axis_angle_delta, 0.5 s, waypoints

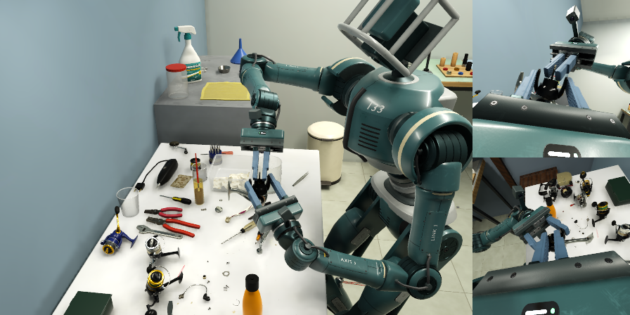R 426 66 1029, 28 71 -65, 94 -35 2, 12. L 427 71 1010, 22 -87 45, -97 -21 7, 56. Base. Camera 691 967 1609, -19 -85 -49, -97 23 -2

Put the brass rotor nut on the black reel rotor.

right position: 0.0 0.0 0.8; rotation: 0.97 0.21 -0.09 0.2; gripper: 1.8
left position: 0.0 0.0 0.0; gripper: 4.6
base: 0.0 0.0 0.0
